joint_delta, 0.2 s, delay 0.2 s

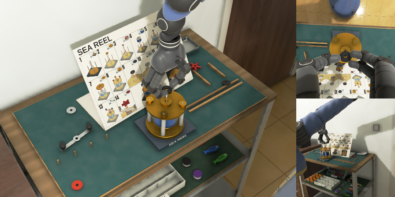R joints 122 26 -112 121 -69 20 103, 621 -47 197, 0 0 -100, 16 99 0, 22, tips 0 -25 159, 15 21 161, -15 18 160. Torso joints 673. Base. Camera 54 594 1039, 49 -49 -72, -70 -72 1

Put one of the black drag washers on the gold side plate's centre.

R493500497501502491501485t500505498i500495498m500497499 B500500500
